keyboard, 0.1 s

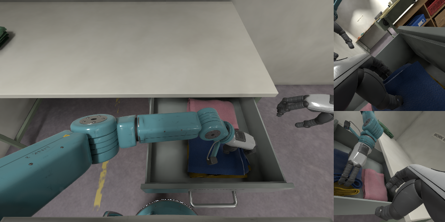R 383 415 240, -20 97 13, -82 -24 52, 50, tips 15 15 125, 21 79 125, 4 80 125. L 249 541 178, 18 98 0, -98 18 1, 49, tips 15 -15 124, 21 -79 125, 4 -79 125. Base. Head 0 57. Camera 1255, 0 84 54, 100 0 0

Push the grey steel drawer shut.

-
